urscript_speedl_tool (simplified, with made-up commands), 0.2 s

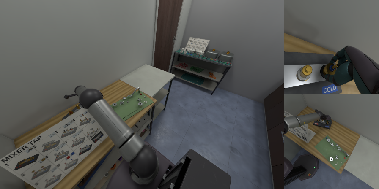R -546 678 627, -7 100 -3, -58 -2 81, 17, tips 13 23 125, 16 67 125, 7 45 69, -10 42 61, -21 41 56. Base. Camera 756, 0 68 73, 100 0 0

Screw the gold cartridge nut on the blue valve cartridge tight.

speedl(in_tool([0.000, 0.000, 0.000, 0.00, 0.00, 0.00]), a=5)
rq_move(203)
set_thumb([-0.012, -0.084, 0.012])
set_index([-0.010, 0.083, 0.016])
set_middle([0.000, 0.000, 0.000])
set_ring([0.000, 0.000, 0.000])
set_little([0.000, 0.000, 0.000])
set_base([0.000, 0.000, 0.00])
